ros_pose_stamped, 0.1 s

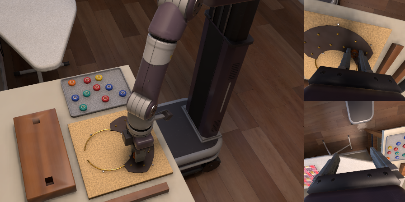R 318 -145 234, 0 0 -100, 0 100 0, 94. L 414 461 30, 1 0 -100, 0 100 0, 24. Base. Camera 639 991 924, -29 -60 -75, -93 36 7
right_pose: {position: {x: 0.3177, y: -0.1454, z: 0.2340}, orientation: {x: 0.000, y: -1.000, z: 0.000, w: 0.001}}
right_gripper: {position: 0.0940}
left_pose: {position: {x: 0.4137, y: 0.4609, z: 0.0302}, orientation: {x: -0.001, y: 1.000, z: 0.001, w: 0.005}}
left_gripper: {position: 0.0244}
base: {forward: 0.0000, left: 0.0000, turn_left: 0.000}

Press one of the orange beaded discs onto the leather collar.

right_pose: {position: {x: 0.3182, y: -0.1450, z: 0.2340}, orientation: {x: 0.000, y: -1.000, z: 0.000, w: 0.001}}
left_pose: {position: {x: 0.4133, y: 0.4598, z: 0.0280}, orientation: {x: 0.000, y: 1.000, z: 0.001, w: 0.005}}
left_gripper: {position: 0.0394}
base: {forward: 0.0001, left: 0.0000, turn_left: -0.001}
